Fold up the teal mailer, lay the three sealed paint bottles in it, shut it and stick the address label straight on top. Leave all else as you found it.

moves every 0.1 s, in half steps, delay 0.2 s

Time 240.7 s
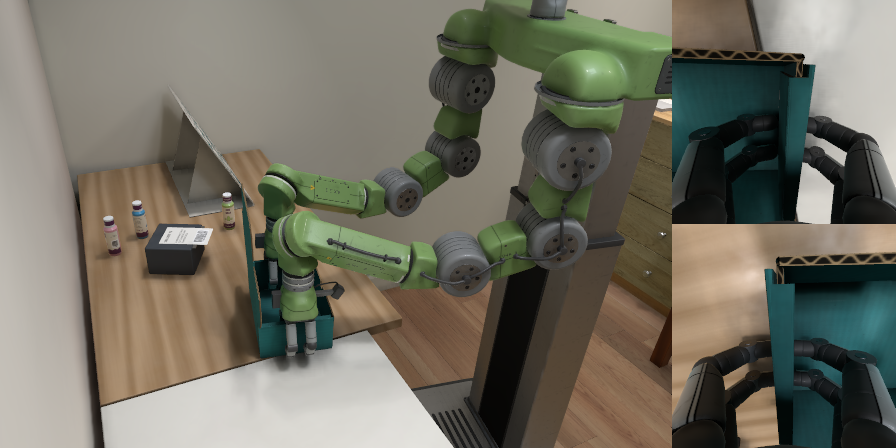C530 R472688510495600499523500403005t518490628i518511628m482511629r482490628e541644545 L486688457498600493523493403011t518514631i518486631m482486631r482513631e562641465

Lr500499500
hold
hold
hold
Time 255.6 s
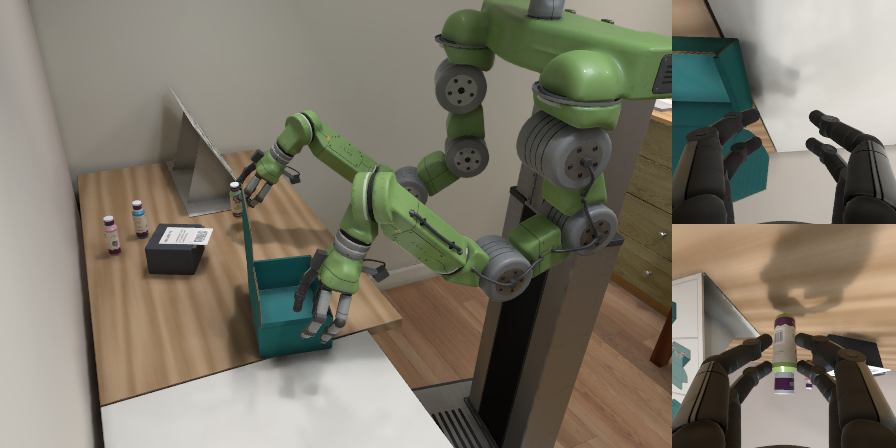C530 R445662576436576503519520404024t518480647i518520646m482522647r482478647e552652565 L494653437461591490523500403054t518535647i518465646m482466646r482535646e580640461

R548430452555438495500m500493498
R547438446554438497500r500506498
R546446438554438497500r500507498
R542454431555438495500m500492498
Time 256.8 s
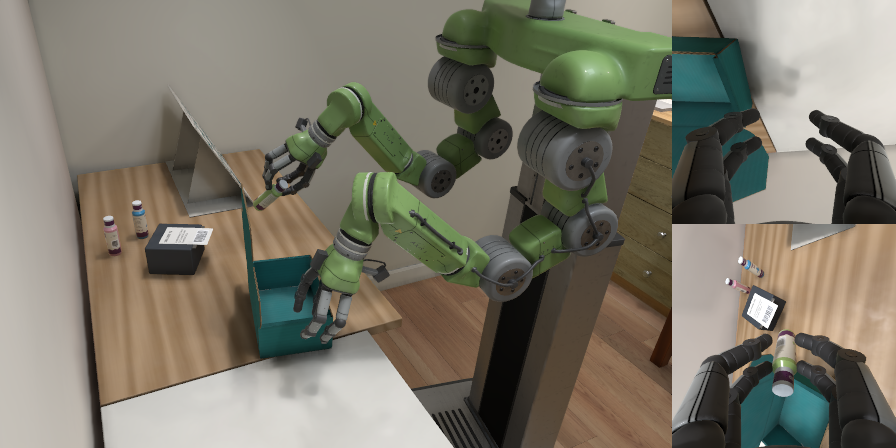C530 R471635533436576508568552552024t518480647i518520646m482521647r482479647e563637556 L494653437461591490523500403054t518535647i518465646m482466646r482535646e580640461

R514524411553440495500m500490497e493500471
R512534413553438493500e491502471
R505542418553438493500m500489497r500510497e493500471
R499552422555440495500e494498473 Le500500500
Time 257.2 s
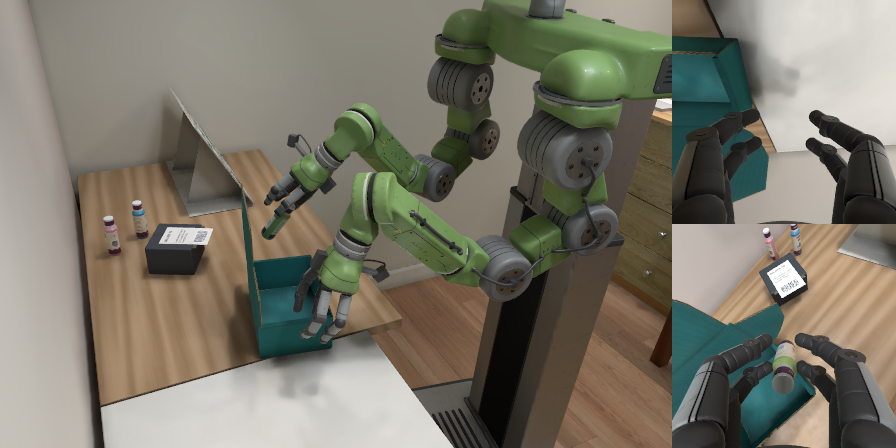C530 R474639513435576511537518591024t518480647i518520646m482521647r482479647e561637550 L494653437461591490523500403054t518535647i518465646m482466646r482535646e580640461

R496560427553440495500
R494566435549442492500m500489497
R492570455537458495500
R491572485516480497500r500511497
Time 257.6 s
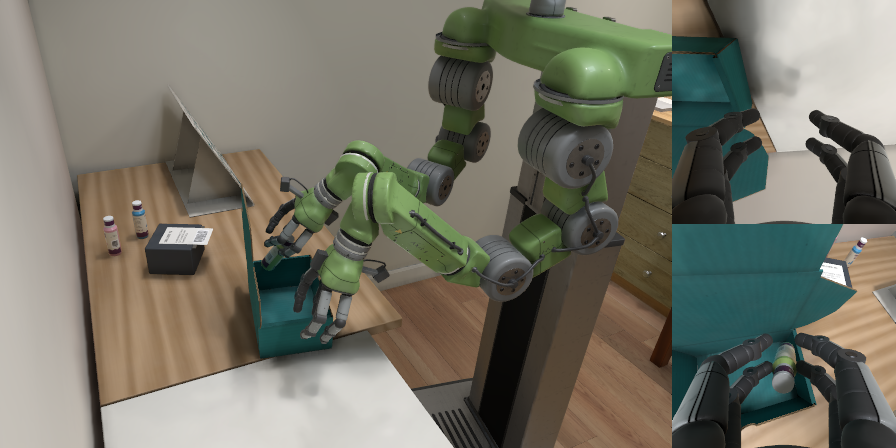C530 R474651496434574512492477597024t518480647i518520646m482521647r482479647e559636543 L494653437460591490523500403054t518535647i518465646m482466646r482535646e580640461

R493574509m500488497
R492574517
R495568516m500488496r500512496
R497558512
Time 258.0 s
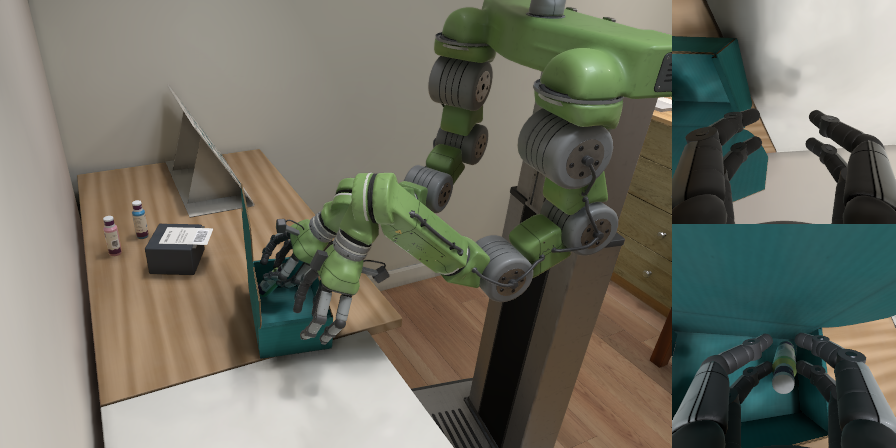C530 R472668493434574513479465591024t518480647i518520646m482521647r482479647e559640542 L494653437460591491523500403054t518535647i518465646m482466646r482535646e580640461

R497552512
R495542510
R495526506t500494500i500506500m500494497r500506497
Rt500490500i500510500m500500498r500501497
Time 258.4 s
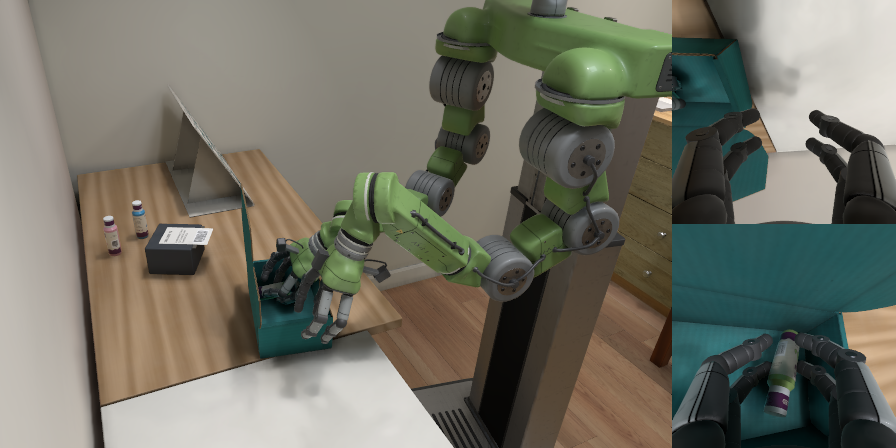C530 R471679495434574513479466591024t518480647i518520646m482521646r482478647e561645545 L495653437460591491523500403054t518535647i518465646m482466646r482535646e580640461

Rm500501498r500499498
R504496502m500503499r500499498
Rm500503499r500498499
Rm500505501r500497500
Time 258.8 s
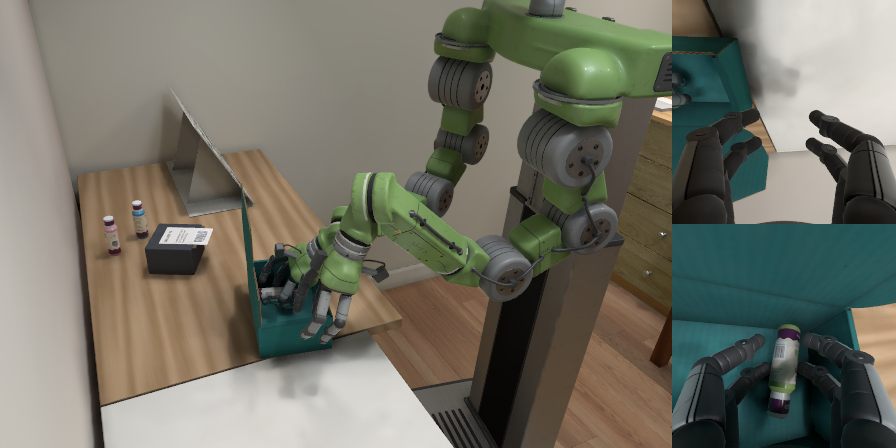C530 R470682495434574512479466592042t518471647i518529646m482523645r482477645e561646546 L494653437461591491523500403054t518535647i518465646m482466646r482535646e580640461

Rm500506502r500495502
Rr500495502
hold
hold
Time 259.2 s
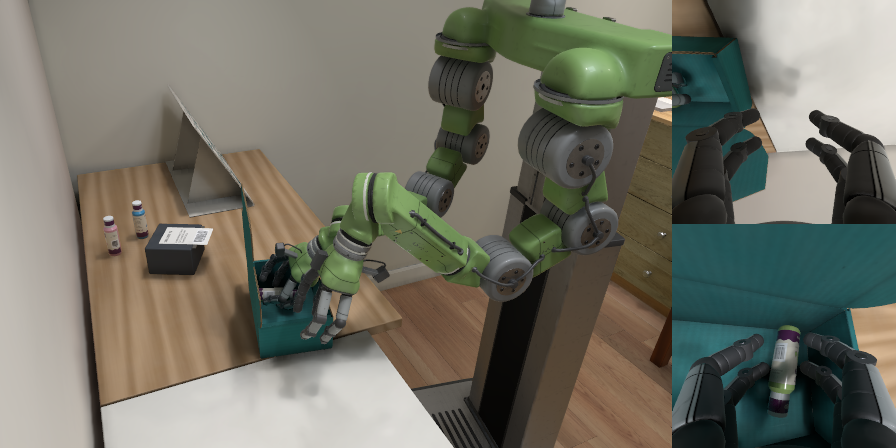C530 R470682495434574512479466592044t518470647i518530646m482528646r482473645e561646546 L494653437461591491523500403054t518535647i518465646m482466646r482535646e580640461

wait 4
R502476498
R505448494
R509422489
R511408489t500497500i500503500m500503500r500497500
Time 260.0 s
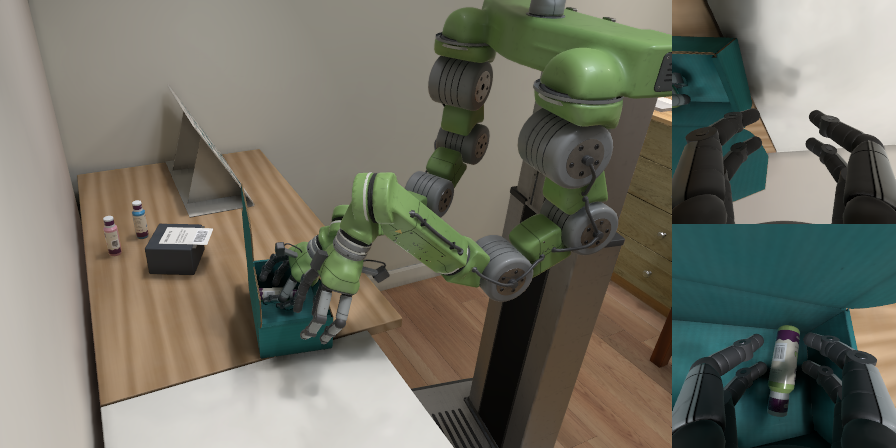C530 R470680495434574512479466592044t518470647i518530646m482529647r482471646e561645546 L494653437461591491523500403054t518535647i518465646m482466646r482535646e580640461

R508410503t500495500i500505500m500506500r500494500
R506422523500502500500m500505500
R499450560498508500500
R492472592494512499500
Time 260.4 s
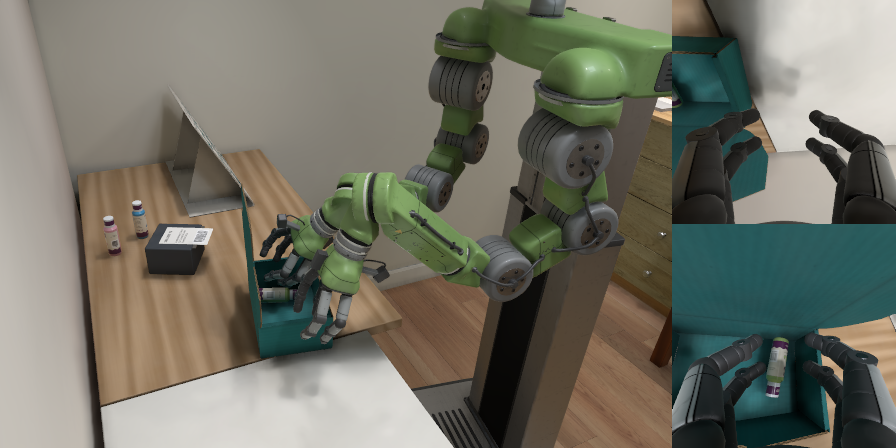C530 R472662493434574512479466592049t518468647i518532646m482532647r482469646e559639543 L494653437460591491523500403054t518535647i518465646m482466646r482535646e580640461

R490484608494512499500
R488484613496514500500
R486486613494516499500
R484488611494518501500
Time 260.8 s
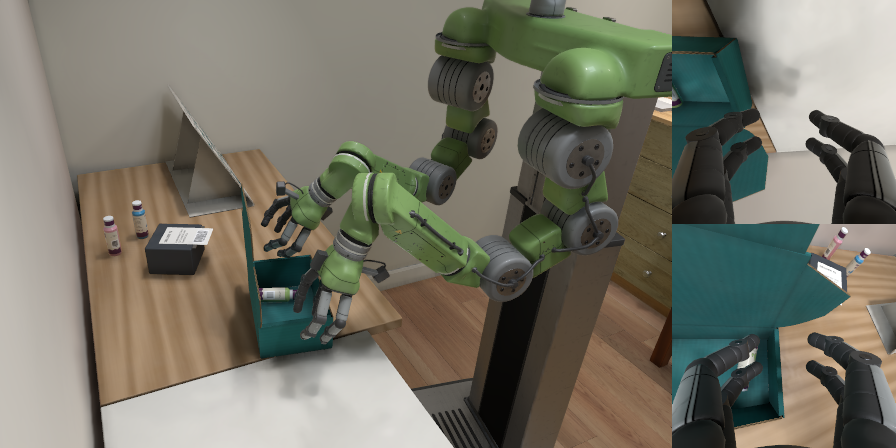C530 R471654511435575513484470594053t518465647i518535646m482534647r482465646e563638550 L494653437460591491523500403054t518535647i518465646m482466646r482535646e580640461

R482488609494520501500
R476486608492522501500
R469484606488528501500
R459486599486532503500
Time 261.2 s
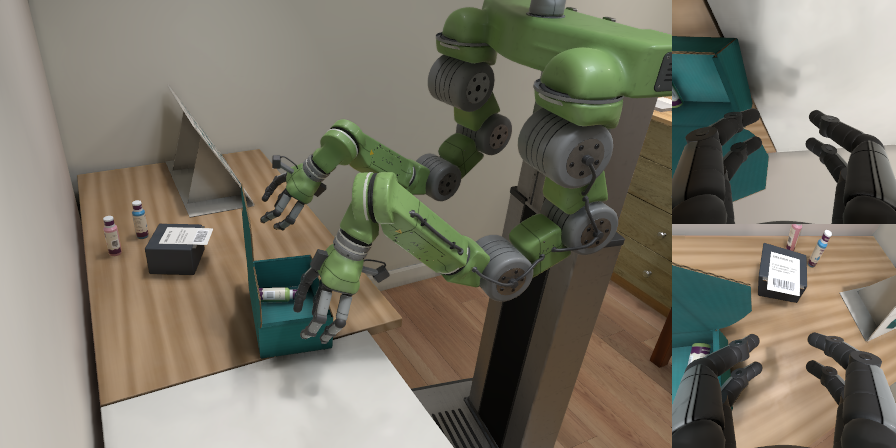C530 R467651535437576517497475597054t518465647i518535646m482534647r482465646e566639557 L494653437460591491523500403054t518535647i518465646m482466646r482535646e580640461

R436488585483542507500
R418490565481550508500
R410492542481548508500
R415494525485540509500
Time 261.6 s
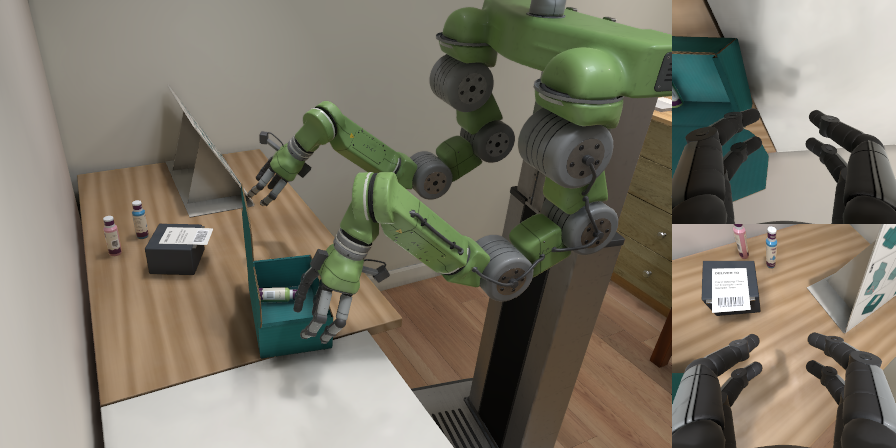C530 R457648556440577524521486597054t518465647i518535646m482534647r482465646e559639558 L494653437460591491523500403054t518535647i518465646m482466646r482535646e580640461

R443496513491528507500
R471496505495514506500
R490496501498506504500
hold
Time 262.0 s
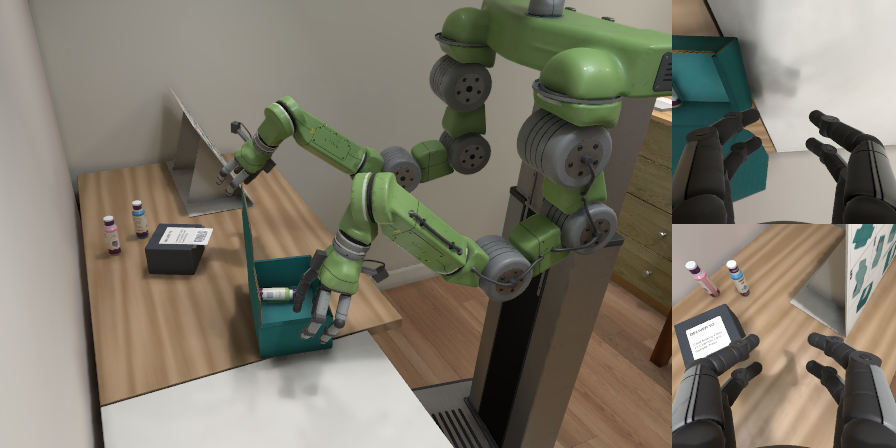C530 R440648564445577532549498587054t518465647i518535646m482534647r482465646e542635556 L494653437461591490523500403054t518535647i518465646m482466646r482535646e580640461

hold
hold
hold
hold
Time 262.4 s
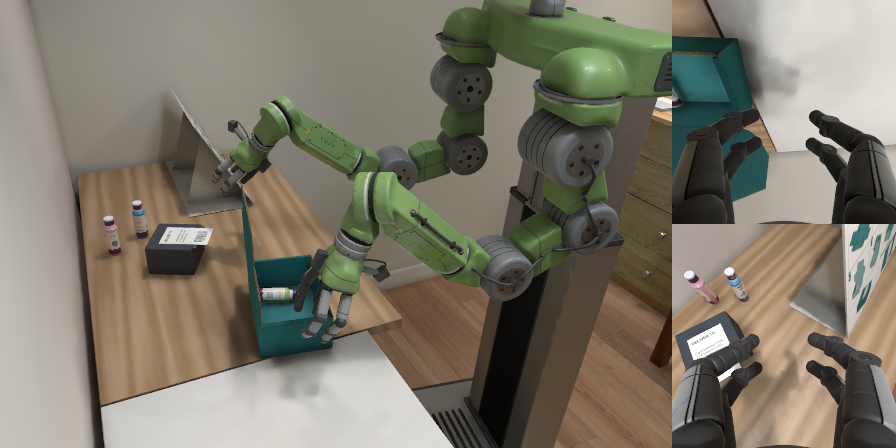C530 R439647564445577533552500586054t518465647i518535646m482534647r482465646e540634556 L495653437460591490523500403054t518535647i518465646m482466646r482535646e580640461

hold
R502500498
hold
hold
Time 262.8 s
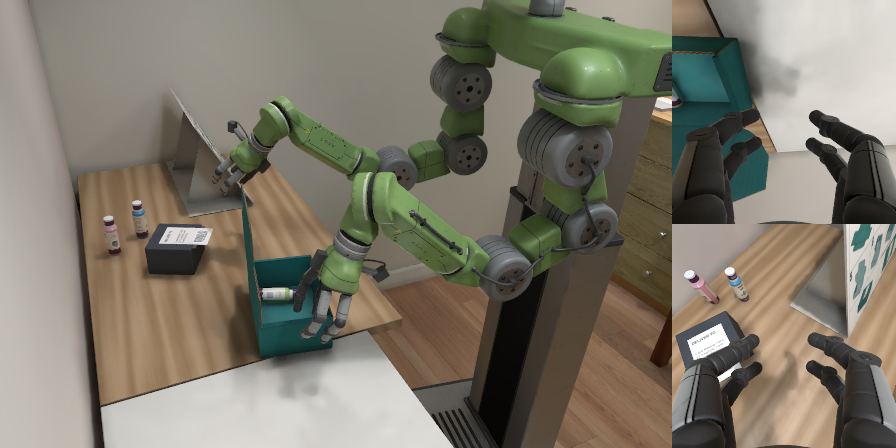C530 R438647564445577533551500586054t518465647i518535646m482534647r482465646e540634556 L494653437461591490523500403054t518535647i518465646m482466646r482535646e580640461

hold
B501499505
B504494518
B509489536
B512485551
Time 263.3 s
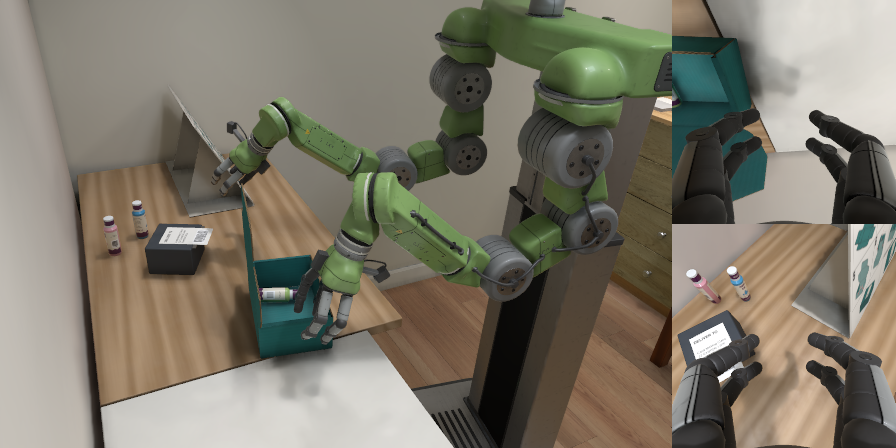C530 R438647562445577532550500586054t518465647i518535646m482535647r482465646e540635555 L495653436461591490524500403054t518535647i518465646m482465646r482535646e580640461

B514483558
B514482556
B512485547
B508490533
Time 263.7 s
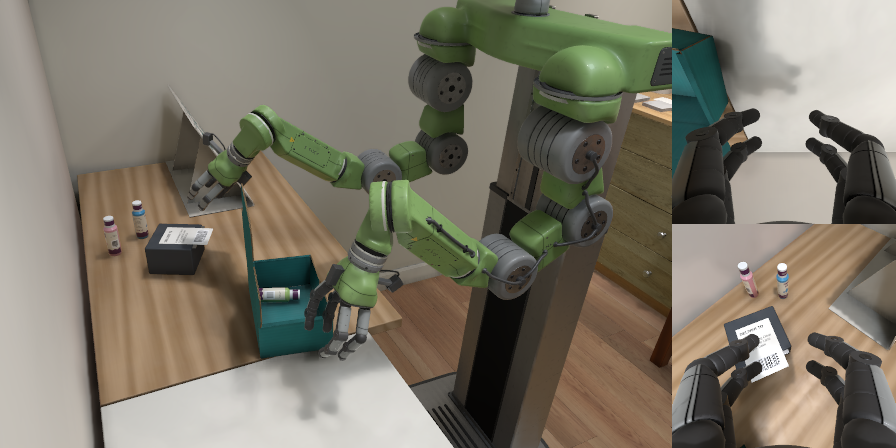C530 R426648541440577523537500593054t518465647i518535646m482534647r482465646e529635550 L502653425463591484539500408054t518535647i518465646m482465646r482535646e582640462

B503497514
hold
hold
hold
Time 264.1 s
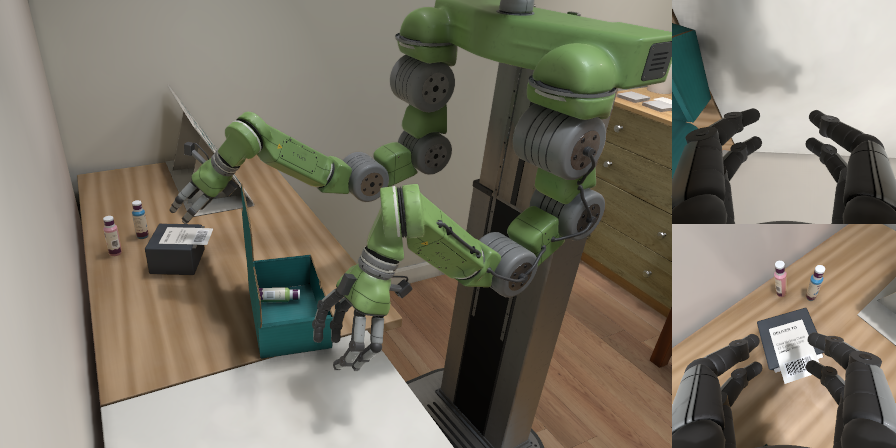C530 R421648529439577519529500596054t518465647i518535646m482534647r482465646e522635546 L506653420464591481546500411054t518535647i518465646m482465646r482535646e584640464

hold
R497502503
hold
hold
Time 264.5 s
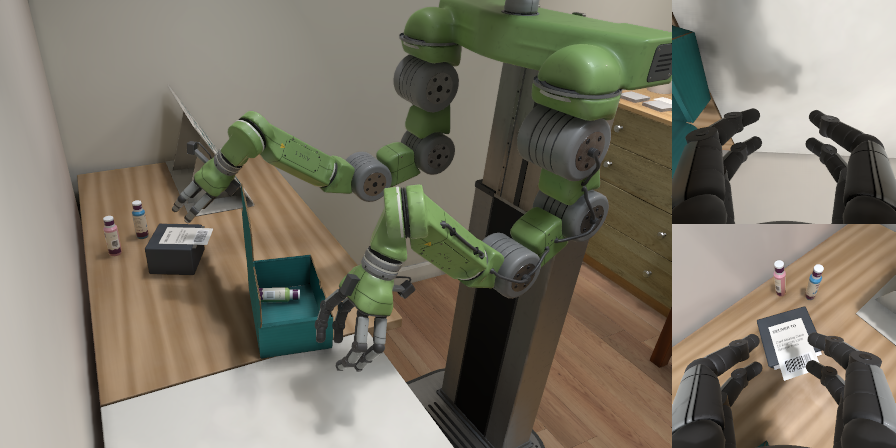C530 R422647529439577519529500596054t518465647i518535646m482534647r482465646e522635546 L506653419464591481546500411054t518535647i518465646m482465646r482535646e584640463

hold
hold
R459502513
R418510524
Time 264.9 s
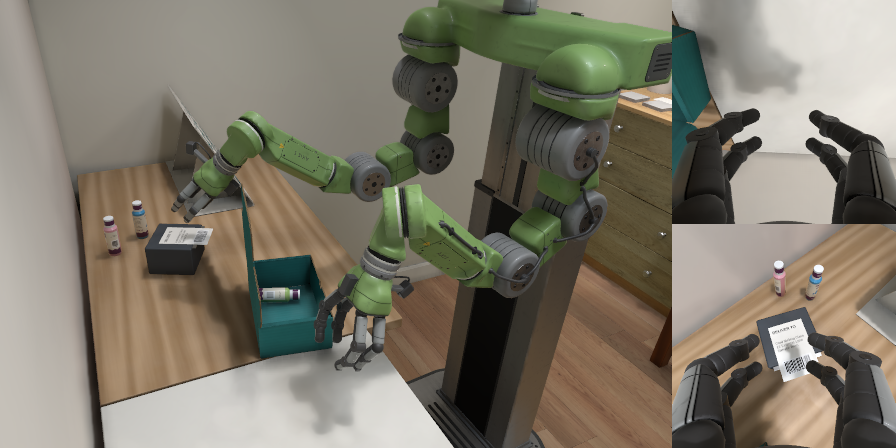C530 R421647529439577519529500596054t518465647i518535646m482535647r482465646e522635546 L506653420464591481546500411054t518535647i518465646m482465646r482535646e584640463

R402518527
R402526526
R408534521
R415542519
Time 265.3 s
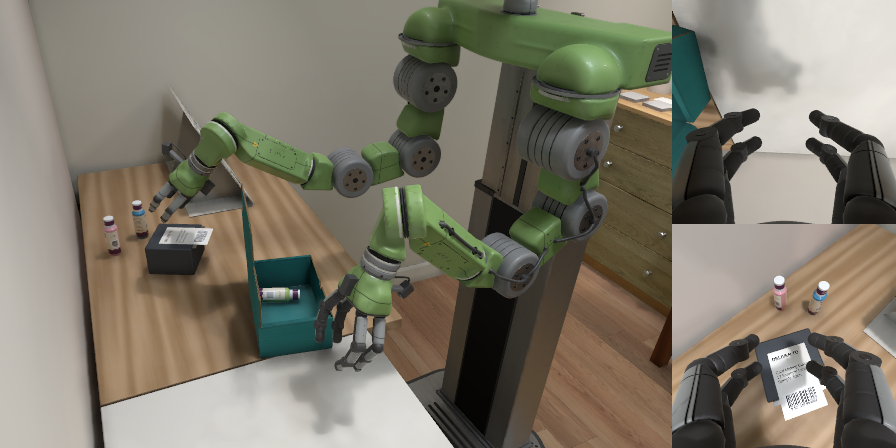C530 R404651534439577519529500596054t518465647i518535646m482535647r482465646e512632545 L506653419464591481546500411054t518535647i518465646m482465646r482535646e584640463

R426548517
R440548515
R463536510
R481520506
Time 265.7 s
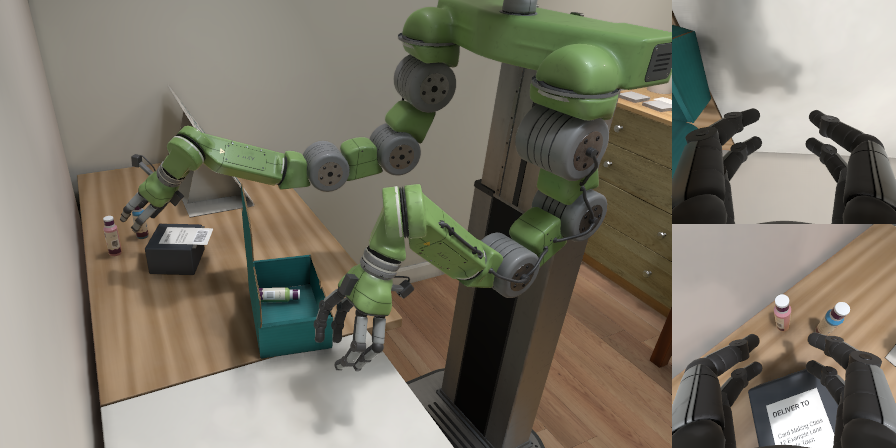C530 R385662538439577519530499596054t518465647i518535646m482535647r482465646e497627545 L506653420464591481546500411054t518535647i518465646m482465646r482535646e584640463

hold
R500498500
R502498501
hold
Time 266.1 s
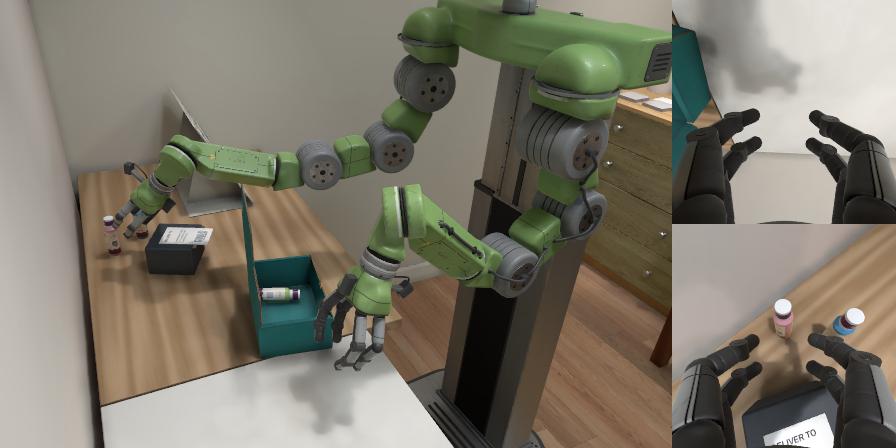C530 R382665539439577519529500596054t518465647i518535646m482535647r482465646e495627546 L506653420464591481546500411054t518535647i518465646m482465646r482535646e584640463

R499502502t500502500i500498500m500499500r500502500
R488522504t500504499i500495499m500495499r500505499
R476540509t500501500i500499500m500499500r500502500
R471548511
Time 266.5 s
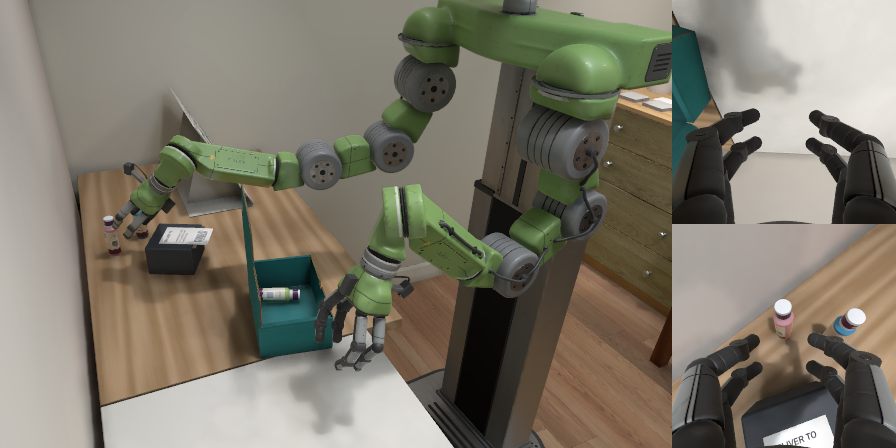C530 R381666539439577519529500596052t518466647i518534646m482534647r482466646e495627546 L506653420464591481546500411054t518535647i518465646m482465646r482535646e584640463

R469548510t500502501i500498501m500498501r500501501
R473540510t500503500i500496500m500496500r500504500
R478532509t500507498i500490498m500490498r500509498
R480524508t500502500i500498500m500498500r500502500
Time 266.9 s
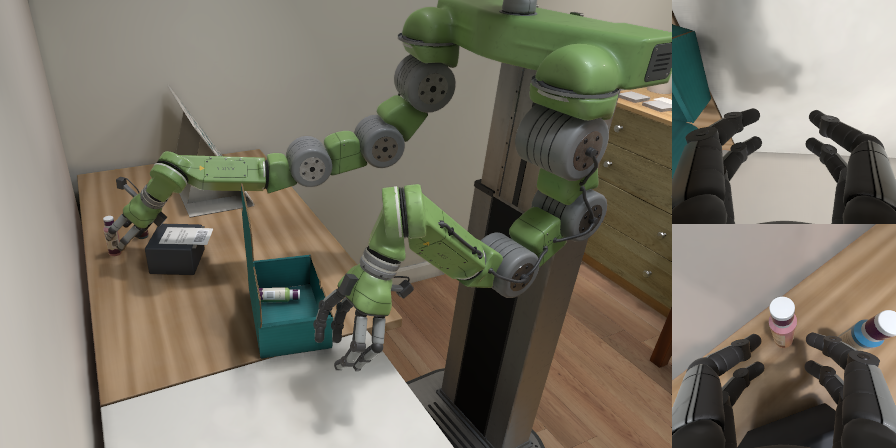C530 R374677541439577519529500596048t518468647i518532647m482532647r482468646e489625546 L506653420464591481546500411054t518535647i518465646m482465646r482535646e584640463

R484516505t500499500i500501500m500501500
R493508502i500504501m500504501r500497501
Rt500499500
hold
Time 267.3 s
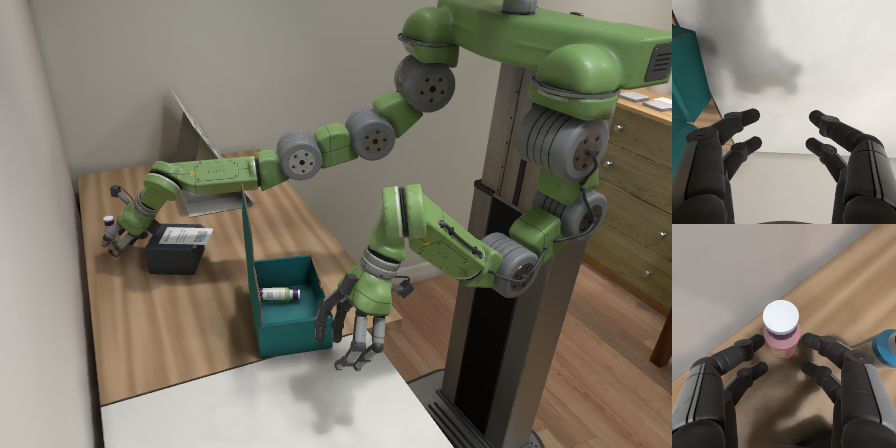C530 R370682542439577519529500596042t518471646i518528646m482528646r482472646e484621546 L506653420464591481546500411054t518535647i518465646m482465646r482535646e584640463

Rt500502500i500498500m500497500r500502500
Rt500508500i500495500m500495500r500504500
Rt500510500
Rt500504500i500495500m500495500r500504500
Ri500495500m500495500r500504500
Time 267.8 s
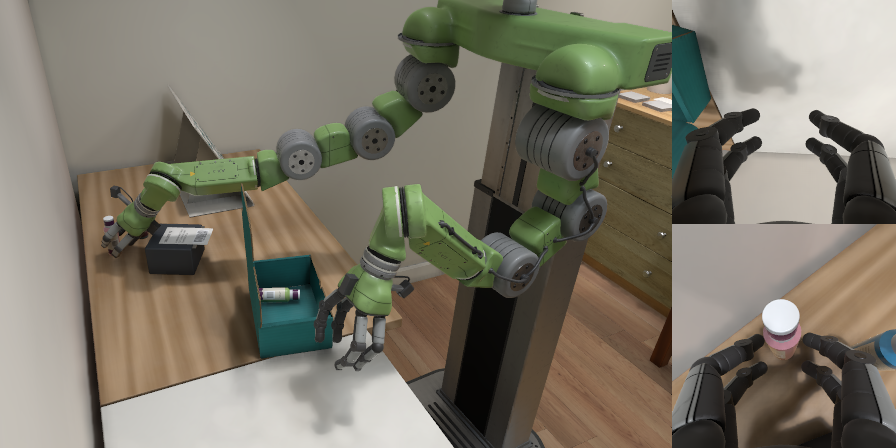C530 R370682542439577519529500596040t518473646i518528646m482528647r482472646e483621546 L506653420464591481546500411054t518535647i518465646m482465646r482535646e584640463

Rt500498500m500495500r500504500
Ri500496500r500504500
Rt500504499i500496499m500496499r500503499
Rt500509498i500491497m500492497r500508498
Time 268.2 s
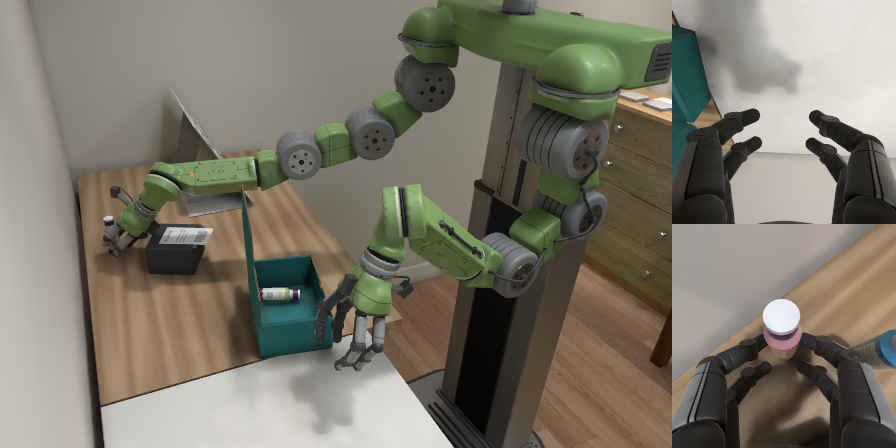C530 R370682542439577519529500596031t518476647i518523646m482522647r482477646e483621546 L506653420464591481546500411054t518535647i518465646m482465646r482535646e584640463

Rt500512496i500487495m500487495r500512495
Ri500487495r500510496
Rt500511496i500485495m500492497r500508497
Rt500511497m500496499
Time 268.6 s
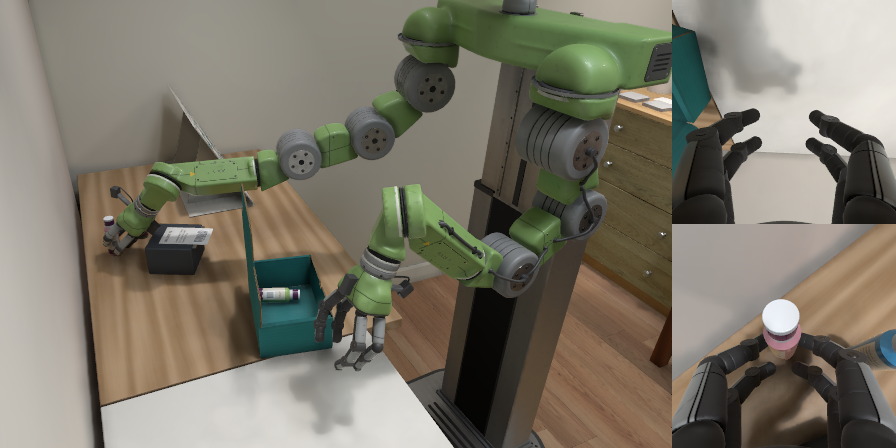C530 R370682542439577519529500596027t518478646i518521646m482514644r482484644e483621546 L506653420464591481546500411054t518535647i518465646m482465646r482535646e584640463

Rr500502500
hold
Rt500509497i500487496m500501501r500499501
Rt500508498i500489497m500504502r500497502
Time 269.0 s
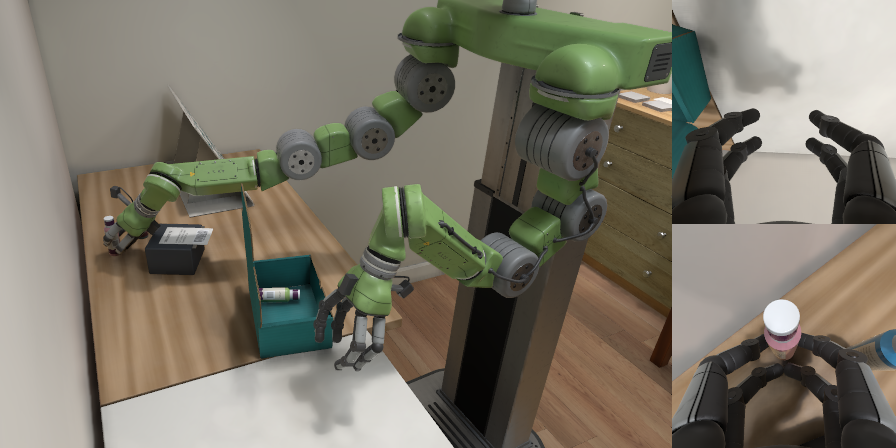C530 R370682542439577519529500596026t518479646i518521646m482507642r482492642e483621546 L506653420464591481546500411054t518535647i518465646m482465646r482535646e584640463

R504494499t500506498i500491498m500505502r500495502
Rt500505499i500493498m500506502r500494502
Rt500504499i500494499m500506502r500494502
Ri500495499m500505502
Rm500503501
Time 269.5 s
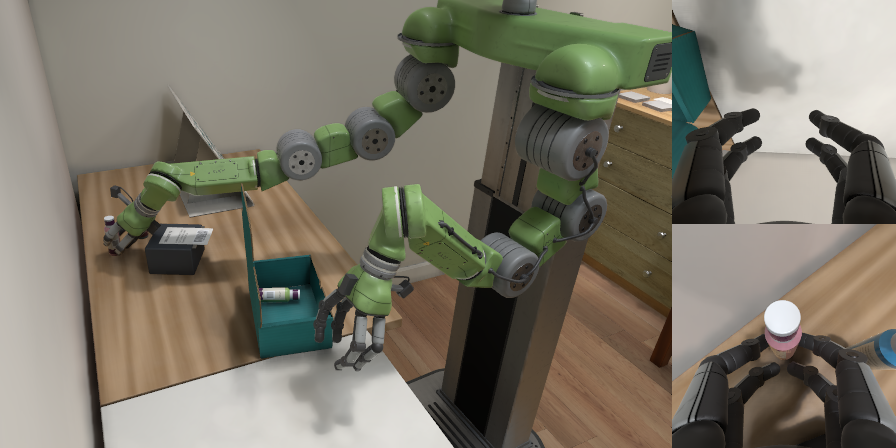C530 R370682542439577519529500596027t518479647i518521646m482512644r482486644e484621546 L506653420464591481546500411054t518535647i518465646m482465646r482535646e584640463

Ri500493498m500501500
R504482501i500492498m500499500r500501500
R506458502m500499499
R516432503t500506498i500491497m500498499r500502499
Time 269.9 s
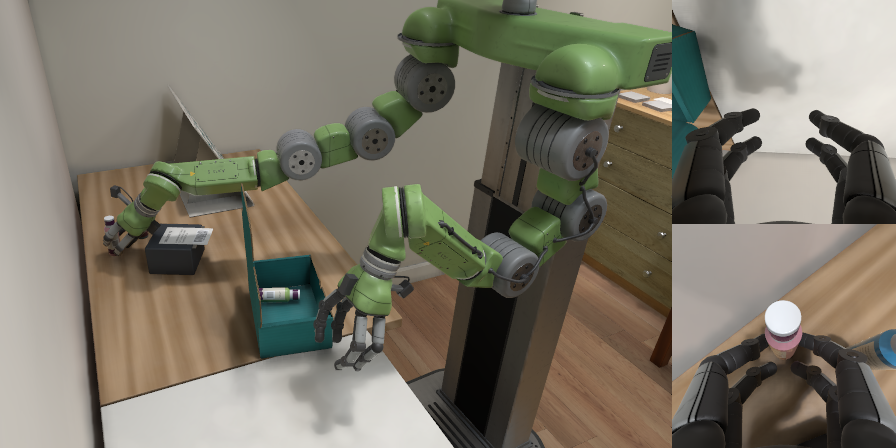C530 R370682542439577519529500596028t518478647i518522647m482515645r482484645e483621546 L506653420464591481546500411054t518535647i518465646m482465646r482535646e584640463

R532408507t500505498i500492497r500501499
R551402511492506504500i500493498m500500501
R571408514479518505500i500492497m500499500
R588424514468526506500t500508498i500489497m500497499r500503499
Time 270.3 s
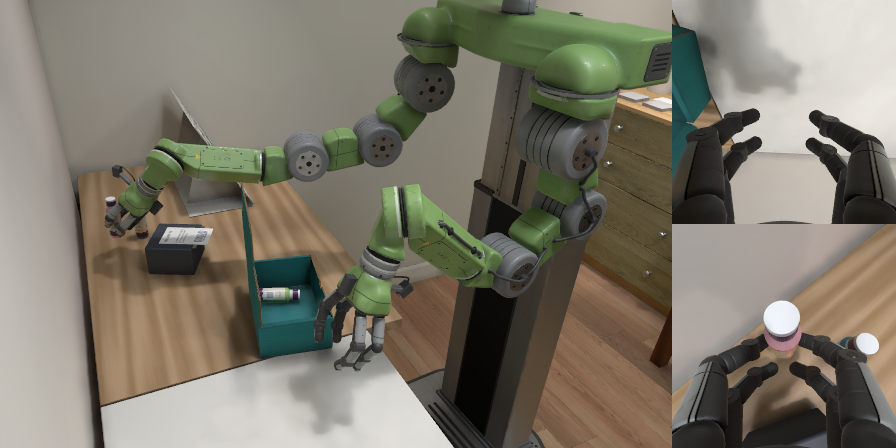C530 R374666543438577518529501596027t518478647i518521646m482514644r482485644e488623547 L506653420464591481546500411054t518535647i518465646m482465646r482535646e584640463

R597436512464530507500t500509497i500487496m500495498r500504499
R602448512462534506500t500510497m500495498r500505499
R605456509460534505500m500497499r500503499
R606462505458534505500t500508498i500489497m500501500r500499500
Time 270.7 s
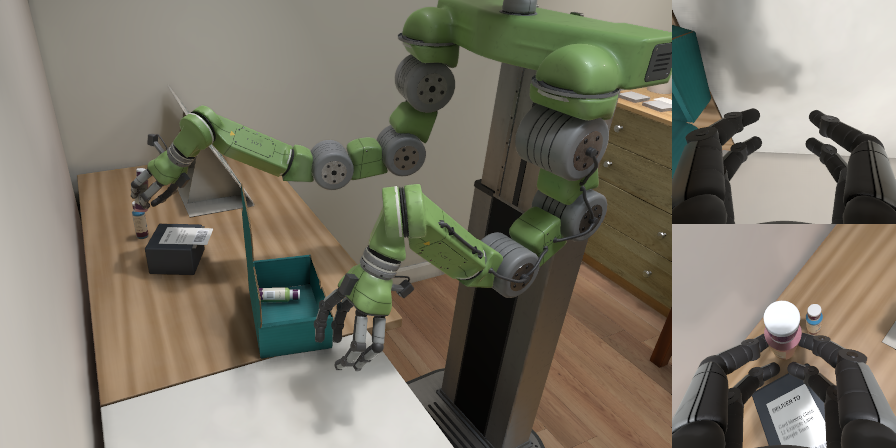C530 R393650546437577512546525585027t518479646i518521646m482511643r482488644e502630551 L506653420464591481546500411054t518535647i518465646m482465646r482535646e584640463

R609466504459534503500t500506499i500492498m500504502r500496502
R612472501460534501500t500504499i500493498m500506502r500494502
R612478494460532499500t500503499i500495499m500506502r500494502
R612482488461532497500m500505501r500495501
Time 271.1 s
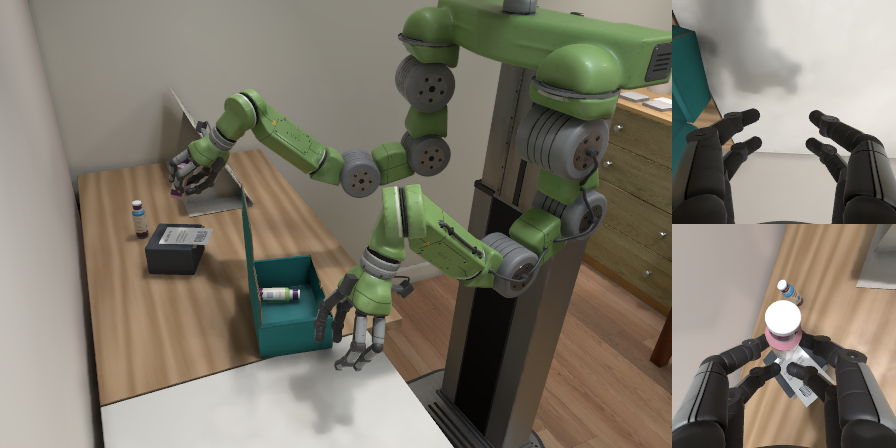C530 R417642547435576504563550559027t518479647i518522647m482511644r482487644e518636555 L506653420464591481546500411054t518535647i518465646m482465646r482535646e584640463

R612484482459534496500t500502499i500496499m500504501
R610488477459534496500m500502501
R607492471457534496500t500504499i500492498m500498500r500501500
R603496464456536493500t500507498i500487496m500494498r500506498
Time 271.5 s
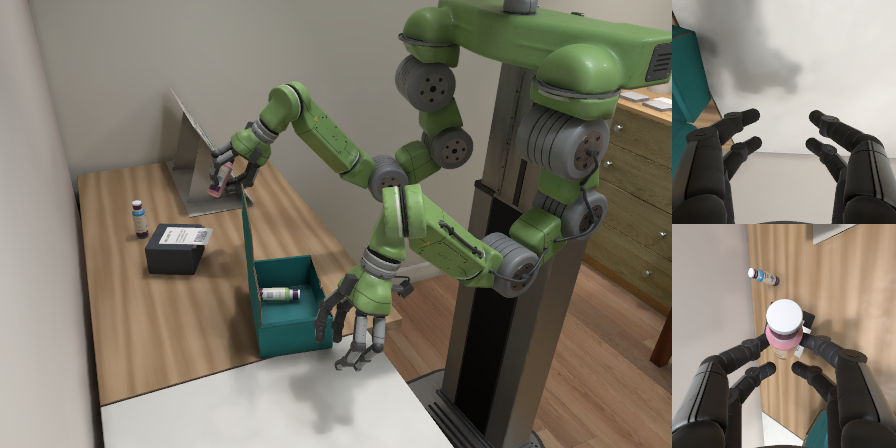C530 R441638543435576496573563525028t518479647i518523647m482517645r482482645e535641557 L506653420464591481546500411054t518535647i518465646m482465646r482535646e583640463

R600500454455536491500t500508497i500486495m500492497r500508497
R593504445455538491500t500507498i500488496m500495498r500505498
R586508435453538488500t500506498i500490497m500499500r500500501
R577512425450538485500t500505499i500492498m500503502r500497502
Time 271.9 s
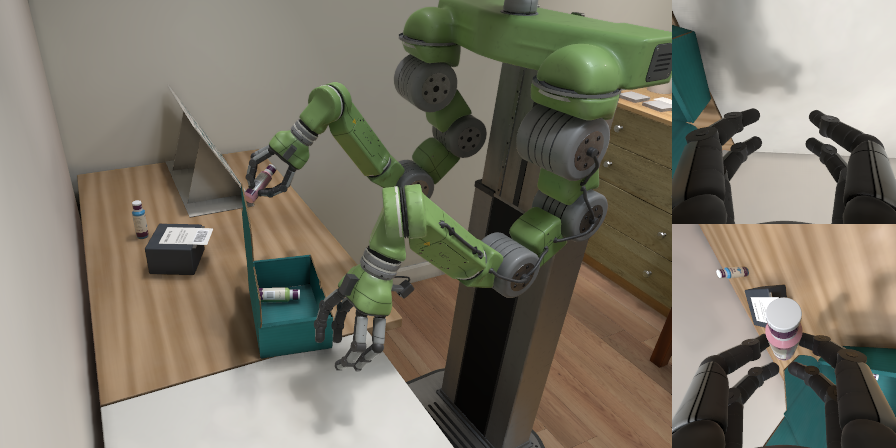C530 R462638534436576488577562483027t518479646i518521647m482511644r482487643e551645559 L506653420464591481546500411054t518535647i518465646m482465646r482535646e583640463

R564516418451540483500t500504499i500494498m500504502r500496502
R552520410451540483500t500503499i500495498m500505501r500496501
R539522406452540481500i500496499m500504501r500496501
R525524403452538479500t500502500m500504501r500496501
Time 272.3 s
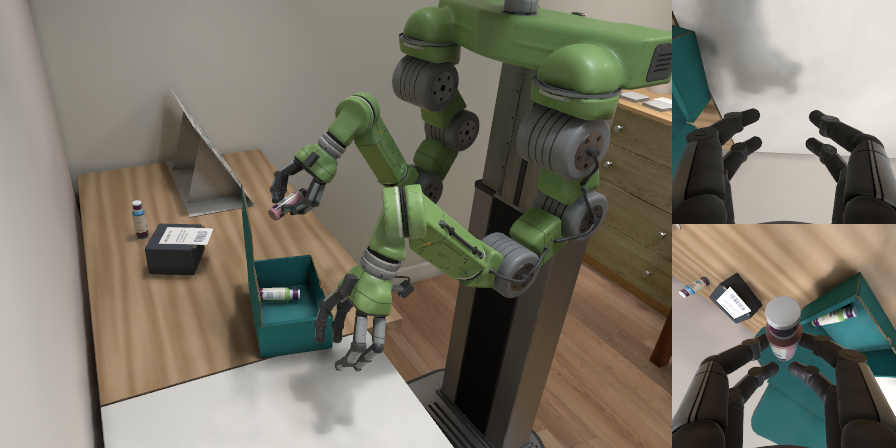C530 R478640517438576479570541442027t518479647i518522647m482513645r482485645e557649562 L506653420464591481546500411054t518535647i518465646m482465646r482535646e583640463

R514528399452538479500t500503499m500502500r500498500
R502532401453538477500t500505498i500491497m500498499r500502499
R491536404453538475500t500505498i500492497r500502499
R481540407455536476500t500505498i500490497m500496499r500504499
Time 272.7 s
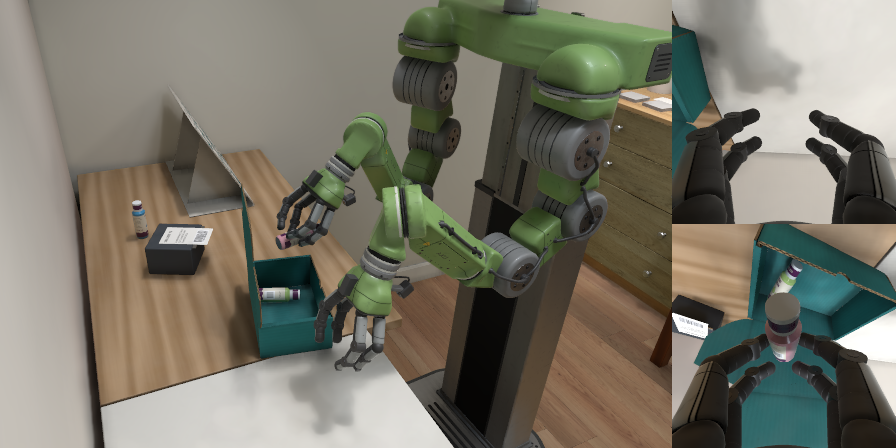C530 R482646495442575470552506415028t518478647i518522647m482517646r482482646e551655557 L506653419464591481546500411054t518535647i518465646m482465646r482535646e583640463

R472546414458536475500t500508498i500487496m500494498r500506498
R476554435467526480500t500510497i500486496m500493498r500507498
R489564464482512492500
R498572482494502498500t500509498i500489497m500499500r500501500
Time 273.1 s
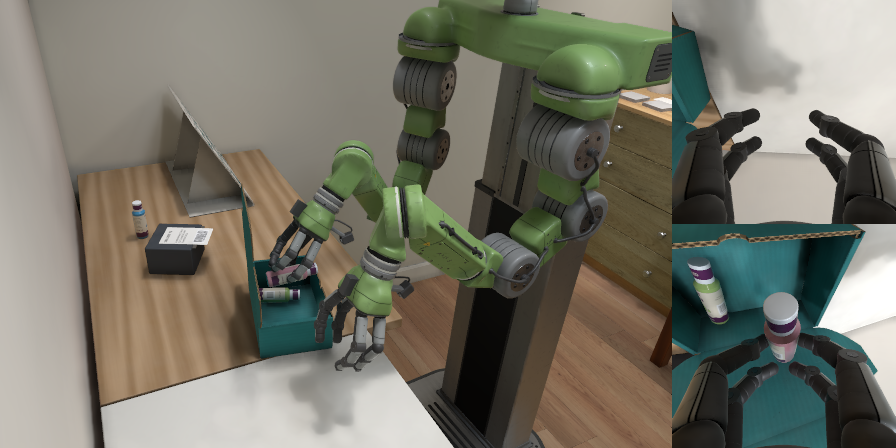C530 R477656476446575462525471408027t518478647i518521646m482512644r482487644e545659548 L506653419464591481546500411054t518535647i518465646m482465646r482535646e583640463

R500572487t500507498i500492498m500504501r500497501
R501568490t500505499i500494499m500506502r500494502
R501558492t500504499i500495499m500506502r500494502
R500546494t500503499i499496499m500505502r500495502
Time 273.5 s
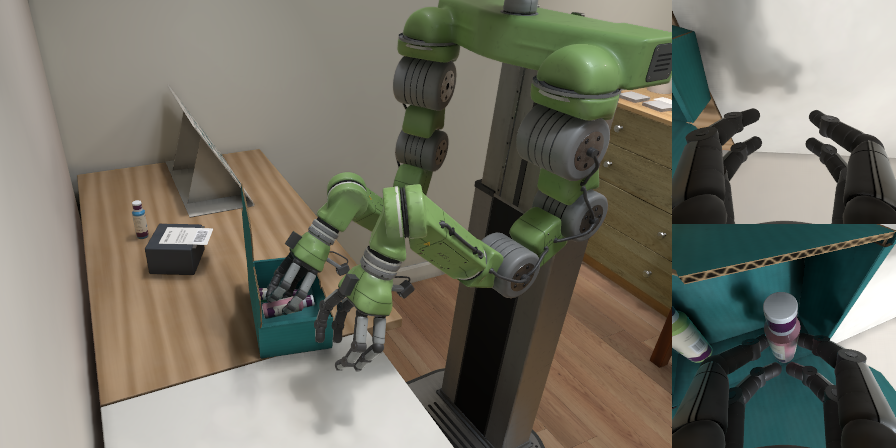C530 R476671471447574460521466408027t518479647i518521647m482510644r482488644e547662551 L506653420464591481546500411054t518535647i518465646m482465646r482535646e584640463

R501532496m500504501r500496501
R503520499t500502499i500498499m500501500r500499500
Rt500501500i500499500m500498499r500502499
Rt500499500i500501500m500498499r500502499
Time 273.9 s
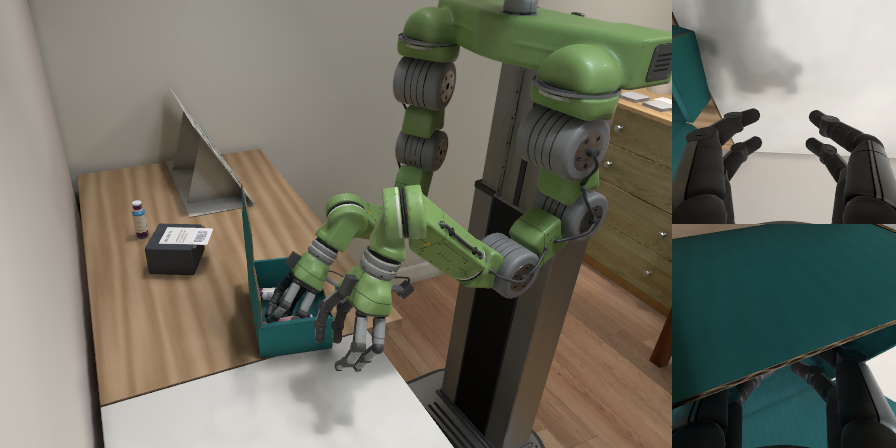C530 R476681469447574460522466408028t518478647i518522647m482516646r482482646e549664554 L506653419464591481546500411054t518535647i518465646m482465646r482535646e583640463

Rt500499500i500502500m500500499r500500499
Rt500498500i500503500m500502500r500498500
Rt500497500i500503500m500503500r500497500
Rt500493499i500508499m500512501r500490501
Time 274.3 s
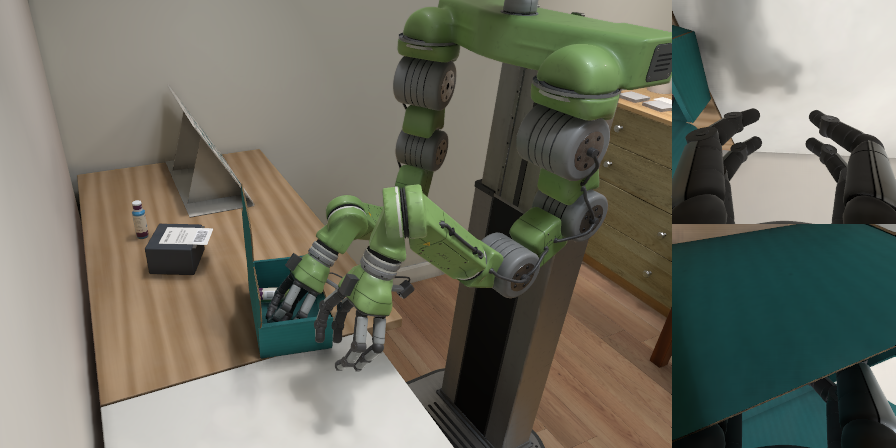C530 R476681469447574460522466409032t518476647i518523647m482515644r482483645e550664554 L506653419464591481546500411054t518535647i518465646m482465646r482535646e583640463

Ri500506499m500512501r500489501
Rm500511502
Rt500499500m500506501r500494501
hold
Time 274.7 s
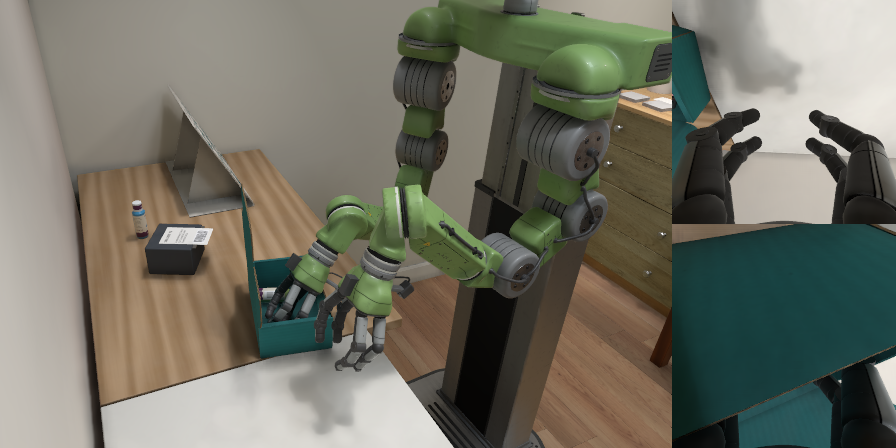C530 R476681469447574460522466409044t518470647i518529646m482525645r482474646e550664554 L506653419464591481546500411054t518535647i518465646m482465646r482535646e583640463

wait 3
R499500502
hold
R499500502
hold
hold
R500476506
R501450511
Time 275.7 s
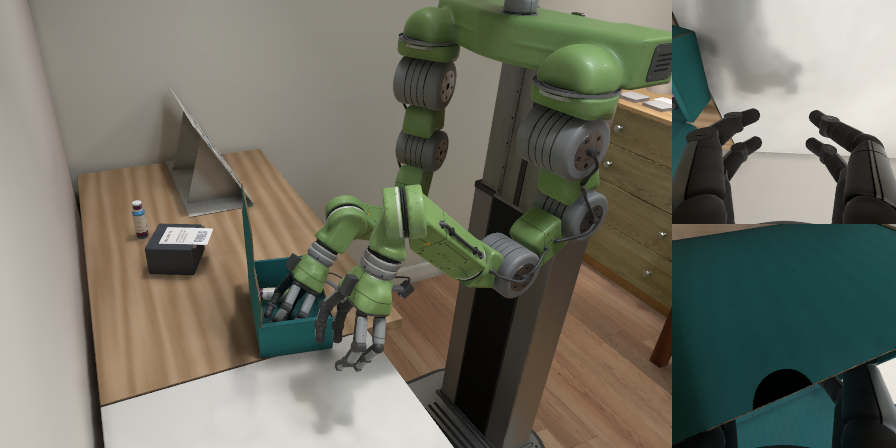C530 R476681469447574460522466409045t518470647i518530646m482529646r482470646e549664554 L506653419464591481546500411054t518535647i518465646m482465646r482535646e583640463

R501424515
R504408520t500497500i500503500m500504500r500497500
R504408531504498501500t500495500i500505500m500506500r500495500e481488475
R505418546507496505500m500505500e484490484
